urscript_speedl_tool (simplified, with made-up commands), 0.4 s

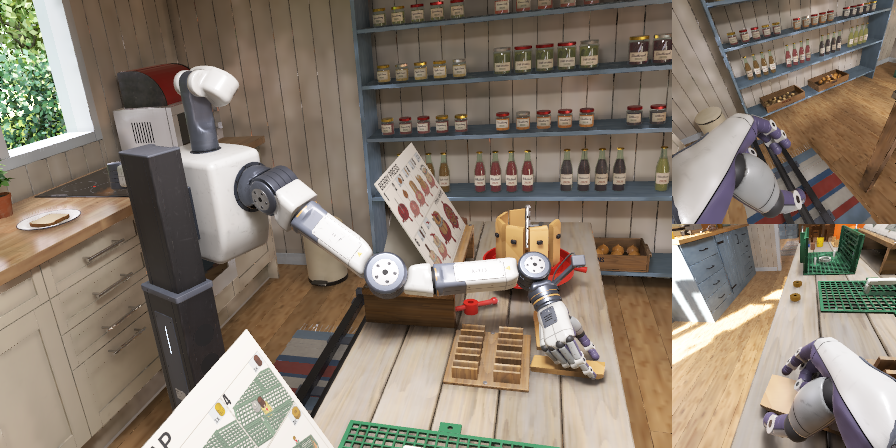R 444 715 1013, 56 77 -30, -47 0 -88, 34, tips 15 13 124, 15 81 126, 6 44 74, -10 40 66, -22 39 59. L -303 592 2052, 48 86 -15, -48 12 -87, 53, tips 15 -13 124, 24 -81 126, 7 -81 125, -10 -40 66, -21 -39 60. Base. Camera 744, -4 34 94, 99 11 0

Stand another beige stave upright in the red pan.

right: speedl(in_tool([-0.008, -0.001, 0.024, 0.00, 0.00, 0.00]), a=5)
right: rq_move(194)
right: set_thumb([-0.001, 0.004, 0.000])
right: set_index([0.000, -0.008, 0.000])
right: set_middle([0.000, 0.000, 0.000])
right: set_ring([0.000, 0.000, 0.000])
right: set_little([0.000, 0.000, 0.000])
left: speedl(in_tool([0.000, 0.000, 0.000, 0.00, 0.00, 0.00]), a=5)
left: rq_move(114)
left: set_thumb([0.000, 0.000, 0.000])
left: set_index([0.000, 0.000, 0.000])
left: set_middle([0.000, 0.000, 0.000])
left: set_ring([0.000, 0.000, 0.000])
left: set_little([0.000, 0.000, 0.000])
set_base([0.000, 0.000, 0.000])
